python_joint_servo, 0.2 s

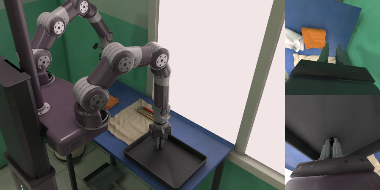R joints 13 45 44 88 -3 3 -74, 372 -264 19, -1 0 -100, -89 45 0, 12. L joints 7 43 18 86 0 28 -96, 515 244 163, 8 1 -100, 100 1 8, 25. Torso joints 808. Base. Camera -444 -913 1041, 60 56 -58, 69 -72 1
right.servo_j([0.235, 0.792, 0.760, 1.543, -0.058, 0.049, -1.283])
right.gripper.move(0.012)
left.servo_j([0.121, 0.744, 0.319, 1.506, -0.001, 0.495, -1.680])
left.gripper.move(0.025)
torso.move(0.808)
base.move(0.000, 0.000, 0.000)

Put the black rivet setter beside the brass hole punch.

right.servo_j([0.231, 0.724, 0.751, 1.595, -0.047, 0.074, -1.291])
right.gripper.move(0.006)
left.servo_j([0.122, 0.743, 0.319, 1.508, 0.000, 0.493, -1.680])
